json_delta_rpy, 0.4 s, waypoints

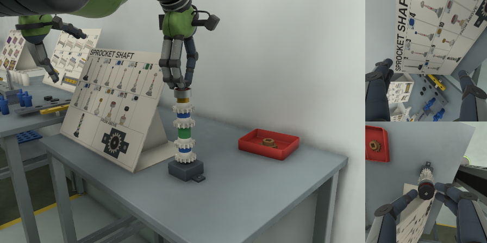R 367 -164 224, 0 0 -100, -100 -3 0, 33, tips 0 -26 146, 12 25 146, -12 25 147. L 403 221 263, 69 0 -72, -72 0 -69, 126, tips 0 75 145, 12 -74 147, -12 -74 147. Base. Camera -205 -493 350, 82 48 -32, 49 -87 -4

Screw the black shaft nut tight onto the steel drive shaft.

{"right": {"position": {"x": 0.6, "y": 0.0, "z": -1.3}, "rotation": {"roll": 0.0, "pitch": 0.0, "yaw": -0.1}, "grip": 0.08, "thumb": {"thumb_x": 0.0, "thumb_y": 10.6, "thumb_z": -1.7}, "index": {"index_x": 0.0, "index_y": -10.0, "index_z": 0.0}, "middle": {"middle_x": 0.0, "middle_y": -9.3, "middle_z": -0.6}}}
